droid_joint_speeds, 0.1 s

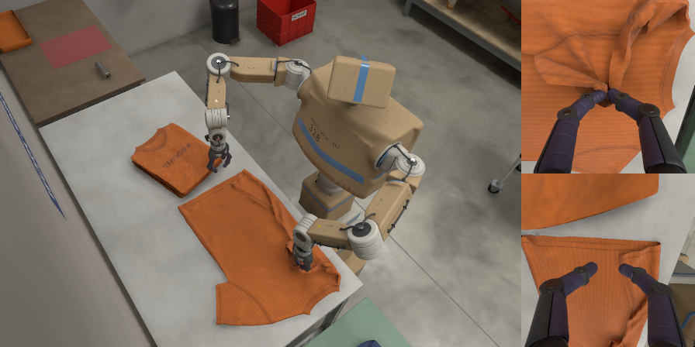R joints 99 41 -114 104 -71 2 -28, 377 -303 140, 0 0 -100, -100 0 0, 28, tips 0 -23 146, 0 22 147. L joints 93 24 -122 99 -60 0 75, 360 216 79, -4 0 -100, 0 100 0, 0, tips 0 7 147, 0 -9 148. Torso joints 576. Base. Camera 888 606 1558, -36 -45 -82, -80 60 3

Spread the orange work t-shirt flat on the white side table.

[0.00, 0.00, 0.00, 0.00, 0.00, 0.00, 0.00, 0.78, 0.000, 0.000, 0.000, 0.000, 0.000, 0.000, -0.13, 0.05, -0.03, -0.01, 0.17, -0.24, -0.07, 1.00, 0.000, 0.000, 0.000, 0.000, 0.000, 0.000, 0.000, 0.000, 0.000, 0.00]
